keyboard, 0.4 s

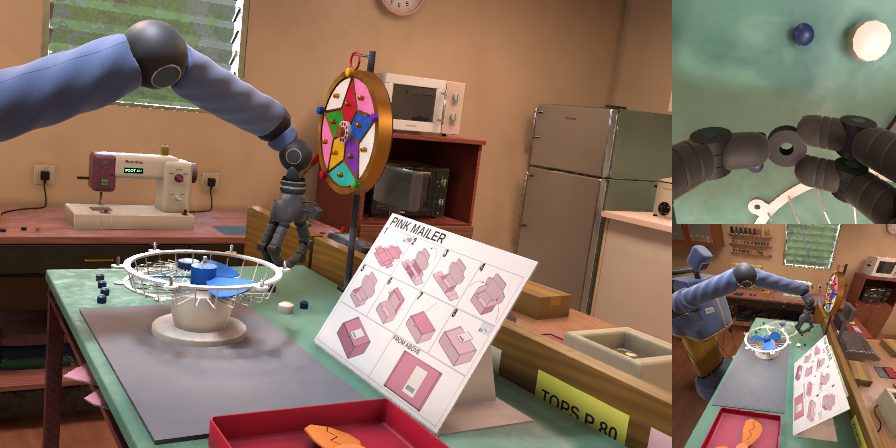R -79 393 1700, 0 100 0, -62 0 -79, 17, tips 0 -21 158, 15 18 160, -15 19 160. Base. Camera 1333, 2 16 99, 99 -10 0

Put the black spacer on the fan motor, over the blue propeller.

> a25 r67 s55 x3
